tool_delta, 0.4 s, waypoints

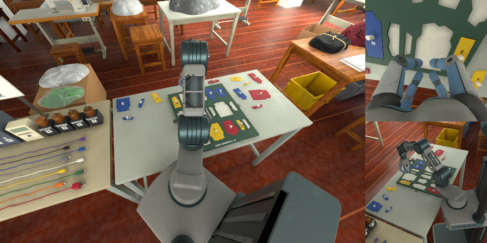R 40 652 751, 0 100 0, -97 0 26, 30, tips 0 -24 157, 25 0 157, 0 24 157, -25 0 158. Base. Head -48 54. Camera 723, 0 81 59, 100 0 0

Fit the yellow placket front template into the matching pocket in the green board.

R548642500500500501501t500500499i501500500m500500500r500500500 B500500500
